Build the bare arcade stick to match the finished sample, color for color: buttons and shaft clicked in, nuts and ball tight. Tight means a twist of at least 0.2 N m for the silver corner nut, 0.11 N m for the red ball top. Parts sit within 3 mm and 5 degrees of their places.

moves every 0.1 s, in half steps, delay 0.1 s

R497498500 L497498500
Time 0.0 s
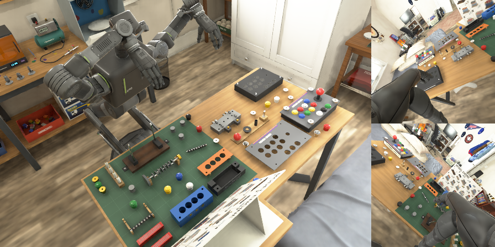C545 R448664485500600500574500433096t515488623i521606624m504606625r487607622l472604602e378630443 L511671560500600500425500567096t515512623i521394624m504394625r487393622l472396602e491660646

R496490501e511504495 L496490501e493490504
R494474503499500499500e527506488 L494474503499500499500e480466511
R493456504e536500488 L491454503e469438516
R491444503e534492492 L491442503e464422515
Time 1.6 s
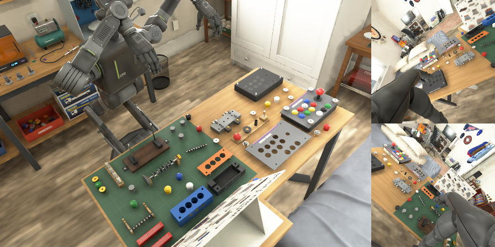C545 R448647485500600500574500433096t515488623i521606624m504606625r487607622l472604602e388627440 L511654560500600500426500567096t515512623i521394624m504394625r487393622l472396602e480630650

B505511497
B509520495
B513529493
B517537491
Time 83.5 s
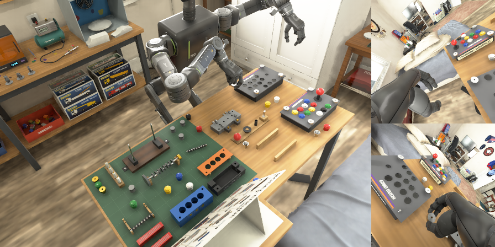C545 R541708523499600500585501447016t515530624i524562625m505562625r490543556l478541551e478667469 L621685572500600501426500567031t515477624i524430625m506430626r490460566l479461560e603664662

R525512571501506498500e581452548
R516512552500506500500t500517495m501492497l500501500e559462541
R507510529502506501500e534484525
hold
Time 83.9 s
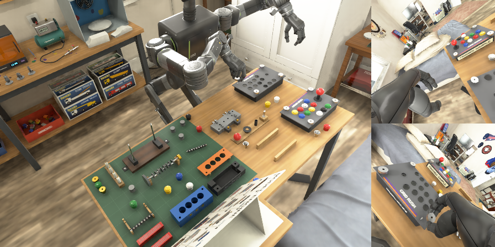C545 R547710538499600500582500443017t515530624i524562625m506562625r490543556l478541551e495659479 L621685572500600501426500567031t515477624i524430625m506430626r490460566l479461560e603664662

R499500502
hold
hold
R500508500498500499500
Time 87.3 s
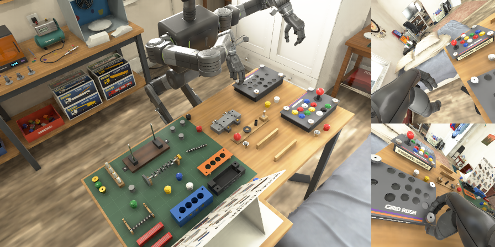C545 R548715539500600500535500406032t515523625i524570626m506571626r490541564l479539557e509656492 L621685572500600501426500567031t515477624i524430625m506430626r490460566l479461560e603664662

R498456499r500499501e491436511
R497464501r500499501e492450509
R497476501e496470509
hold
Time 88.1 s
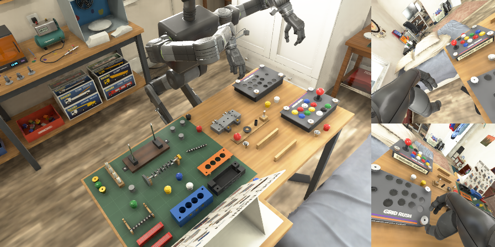C545 R548706539500600500535500406032t515523625i524570626m506571626r490540566l478539559e507642494 L621685572500600501426500567031t515477624i524430625m506430626r490460566l479461560e603665661

B491504500
B478511501
B465517502
B458520503
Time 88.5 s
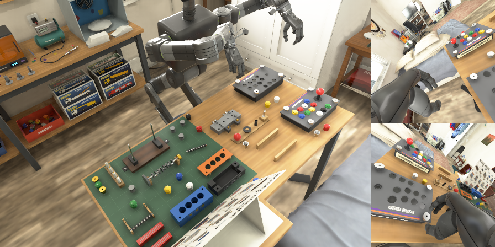C545 R546707545500600500535500406032t515523625i524570626m506571626r490540566l478539559e506642498 L620685577500600501426499567031t515477624i524430625m506430626r490460566l479461560e601665666

B458520503
B466516503
B481509501
hold
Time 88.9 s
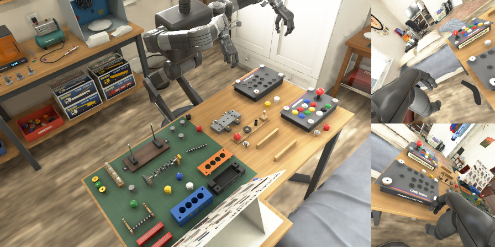C545 R542706566500600499536499407032t515523625i524570626m506571626r490540566l478539559e502642517 L615684599501600500425501566031t515477624i524430625m506430626r490460566l479461560e596665686

hold
hold
hold
hold
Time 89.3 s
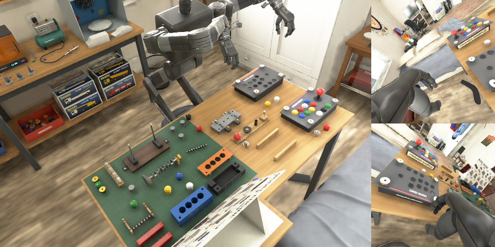C545 R542707563500600500535500406032t515523625i524570626m506571626r490540566l478539559e501643518 L615685596500600501425500567031t515477624i524430625m506430626r490460566l479461560e597665686

hold
hold
hold
hold
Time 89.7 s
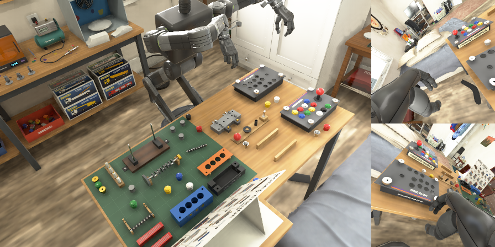C545 R542706564500600500536500407032t515523625i524570626m506571626r490540566l478539559e502642518 L615685597500600501425500566031t515477624i524430625m506430626r490460566l479461560e596665687

hold
hold
R498498499500484500500t500499500 L496500492500484500500t500501500i500499500
R499498494500470500500 L494504484500470500500
R498498492500462500500 L492506476500464500500
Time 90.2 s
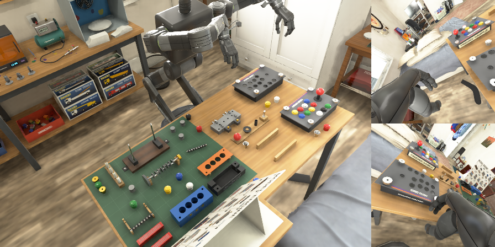C545 R542706564500600499539500408032t515523625i524570626m506571626r490540566l478539559e501642518 L615685597500600501423500564032t515477624i524430625m506430626r490460566l479461560e597665686

R498498492500460500500 L492508473500462500500
R498498492501460498500 L491512470501462498500
R499498490501460498500 L490514464501462498500
R499498490500462500500 L491514460500462500500
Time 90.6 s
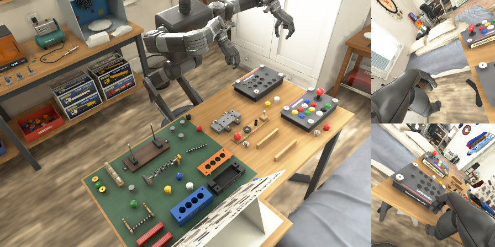C545 R542706563500600499563500422033t515523625i524570626m506571626r490540566l478539559e495642512 L614687592500600500409500541033t514477624i524429625m506430626r490460566l479461560e603667675

R499498490500462500500 L489514459500462500500
R499496490500460500500e460502470 L487516458500462500500e522502421
R499496487501460498500e456502468 L487516455500462500500e515472428
R499496487501462498500 L489516456500462500500e509448436
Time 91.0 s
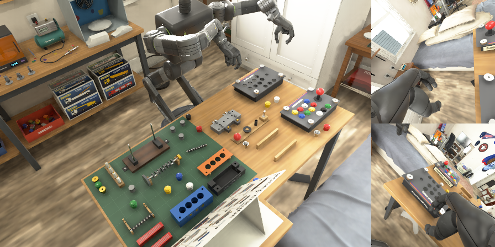C545 R543706560500600499582500442033t515523625i524570626m506571626r490540566l478539559e488643505 L612691583500600500401500515033t514477624i524429625m506430626r490460566l479461560e609668658

R499496487501462498500 L489514459500462500500e504438440
R499496487500462500500 L489516459500462500500e500442435
R502496487500460500500 L489516459500462500500e498454431
R503496485500460500500 L490516457500462500500e493456428
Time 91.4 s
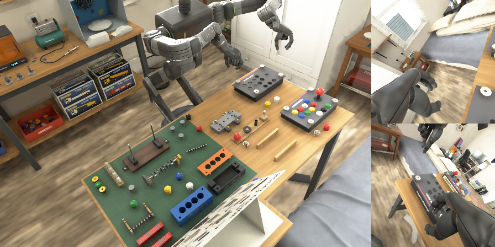C545 R543706558500600500594500467033t515523625i524570626m506571626r490540566l478539559e478645499 L610695574499600500401500488033t514477624i524429625m506430626r490460566l479461560e610657645

R501496484501462498500 L489514459500464500500e490464428
R500494483501462498500 L489512459499462497500e488466429
R500496483500460500500 L489516459501462498500e485478425
R502494482500460500500 L489514456500462500500e483482428
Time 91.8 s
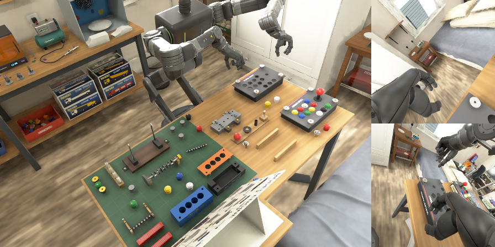C545 R544706555500600500600500494033t515523625i524570626m506571626r490540566l478539559e470648494 L609698566500600501407500462033t514477624i524429625m506430626r490460566l479461560e608650631

R501496484500462500500 L487516458500462500500e483490433
R502496482500462500500 L489516459498464499500e480492433
R501496484500460500500 L491514460498464499500e478492437
R501496484501460498500 L491512463500462500500e475492440
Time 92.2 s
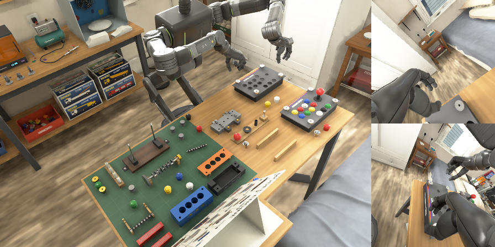C545 R545705551500600499598500522033t515523625i524570626m506571626r490540566l478539559e463650492 L607702557500600501421500439033t514477624i524429625m506430626r490460566l479461560e604647616

R501496484501462498500 L491510467500462500500e476498446
R501498484500462500500 L490512472500462500500e477502451
R503498485500460500500 L492510476498462499500e477498456
R502498487500460500500 L495506479498462499500e478498461
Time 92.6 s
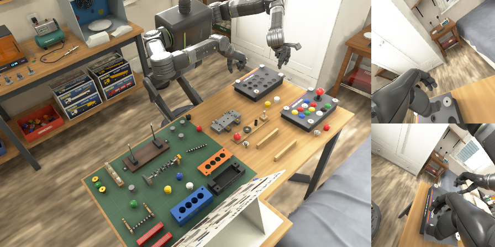C545 R545705547500600500588500547033t515523625i524570626m506571626r490540566l478539559e460653491 L605705550500600501440500420033t514477624i524429625m506430626r490460566l479461560e600646605

R501498488500460500500 L497504483500464500500e479498467
R502498489500460500500 L496504488500464500500e479498467
R502500489500460500500 L498502492500466500500e482498476
R502498489500460500500 L498498496498476499500
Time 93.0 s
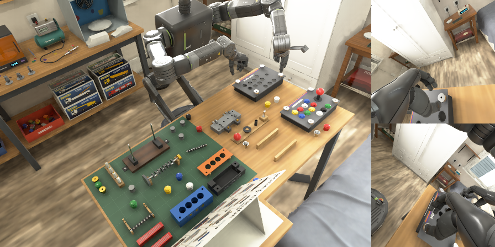C545 R546705545500600500571500570033t515523625i524570626m506571626r490540566l478539559e462659490 L605707546500600501463501407033t514477624i524429625m506430626r490460566l479461560e595645598

R501502491500462500500
R501500491500462500500
R500500493498460499500
R500500493498460499500
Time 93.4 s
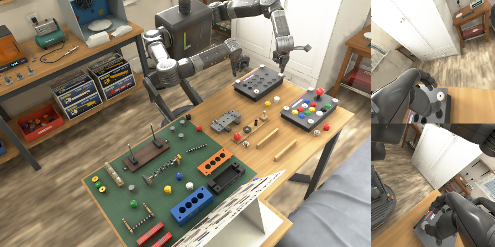C545 R547705542500600501549500587033t515523625i524570626m506571626r490540566l478539559e466663491 L605707545500600500473500404033t514477624i524429625m506430626r490460566l479461560e594645596

R500500493500460500500
R500502493500462500500
R501502496500462500500
R501502496500462500500e534502513
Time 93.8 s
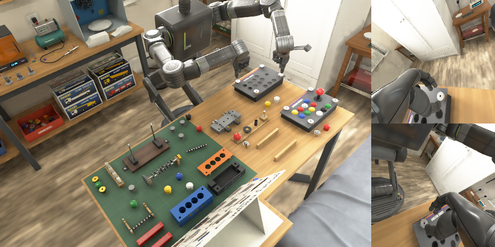C545 R547705540500600500523500597033t515523625i524570626m506571626r490540566l478539559e472666493 L605707545500600500473500404033t514477624i524429625m506430626r490460566l479461560e594645596

R501502496500460500500
R499502497500460500500
R499500497499462502500
R498500499497462501500
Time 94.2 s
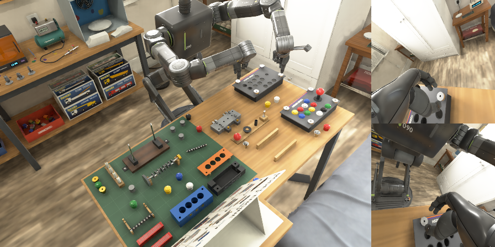C545 R547706539500600501495499600033t515523625i524570626m506571626r490540566l478539559e479667496 L605707545500600500473500404033t514477624i524429625m506430626r490460566l479461560e594645596

R498500499498462499500
R498502499500460500500e533496520
R498500499500464500500
R497498501500478500500
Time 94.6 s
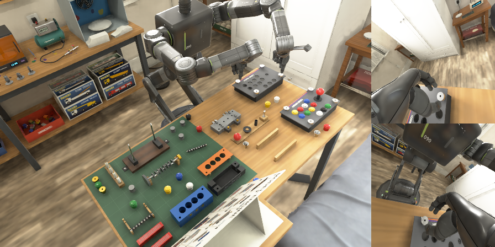C545 R547707539500600501468500595033t515523625i524570626m506571626r490540566l478539559e485667500 L605707545500600500473500404033t514477624i524429625m506430626r490460566l479461560e594645596

R497498501500490500500
hold
hold
hold
